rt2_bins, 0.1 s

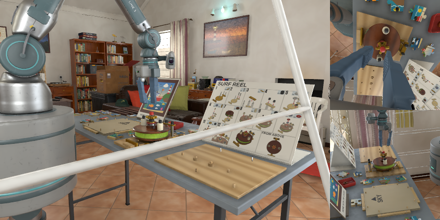R 490 -43 986, 7 0 -100, 100 2 7, 30. Base. Camera -56 -884 1111, 58 80 -16, 81 -59 1

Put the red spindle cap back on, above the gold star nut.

0 120 128 139 128 128 128 169 128 128 128
